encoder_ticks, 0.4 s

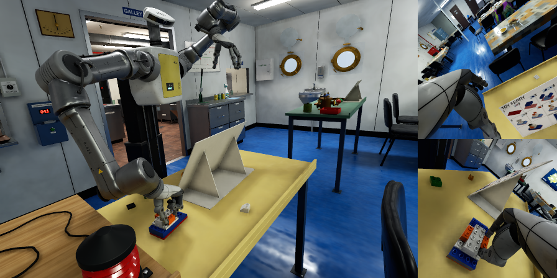R joints 16 86 -79 81 -16 43 41, 345 -539 53, 0 1 -100, 23 97 1, 14, tips 15 28 133, 16 69 135, 7 48 67, -12 46 60. L joints 121 44 -81 115 -87 78 -94, 432 -41 542, -9 5 -99, -97 21 10, 104, tips 9 10 133, 25 -112 135, 6 -113 135, -11 -113 131. Torso joints 822. Base. Camera 683 -1054 477, -32 91 -27, 95 31 -8
2231,3030,1150,2970,1871,2538,2516,14,15,28,133,16,69,135,7,48,67,-12,46,60,3430,2549,1126,3351,1057,2940,974,104,9,10,133,25,-112,135,6,-113,135,-11,-113,131,822,0,0,2048

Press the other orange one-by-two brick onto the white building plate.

2229,3013,1148,2949,1873,2543,2509,0,17,61,121,22,37,120,7,48,67,-12,46,60,3430,2545,1125,3345,1058,2940,971,104,9,10,133,25,-112,135,6,-113,135,-11,-113,131,821,0,0,2048
